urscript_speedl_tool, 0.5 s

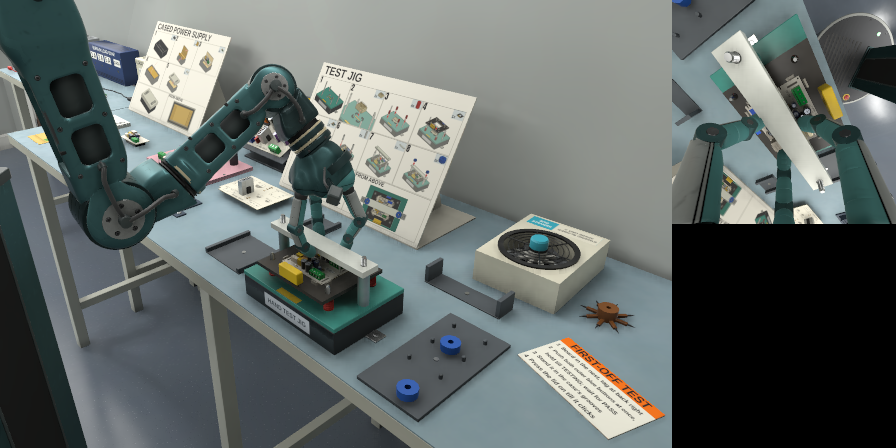R -24 450 803, 1 100 2, -96 1 29, 46, tips 0 -33 154, 24 14 154, -29 17 153. Base. Camera 567, 0 46 89, 100 1 0

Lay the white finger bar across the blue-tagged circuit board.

speedl(in_tool([0.000, 0.000, -0.002, 0.00, 0.00, 0.00]), a=5)
rq_move(170)
set_thumb([0.000, -0.011, 0.002])
set_index([0.030, 0.016, 0.012])
set_middle([-0.016, 0.008, 0.002])
set_base([0.000, 0.000, 0.000])
